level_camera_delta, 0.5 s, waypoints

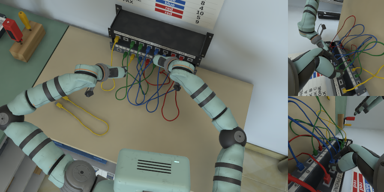R 111 1014 646, 24 70 67, -94 0 33, 4, tips 15 27 104, 14 50 105, 6 38 53. L -68 977 568, 0 74 67, -100 0 0, 14, tips 13 -21 105, 13 -58 106, 6 -36 62. Base. Camera 1219, 3 91 42, 100 -3 0

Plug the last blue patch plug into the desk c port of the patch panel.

R503500509500500500496t501512496i501489496m500500500 L500500500t501499500i500501500m500500499 B500500500
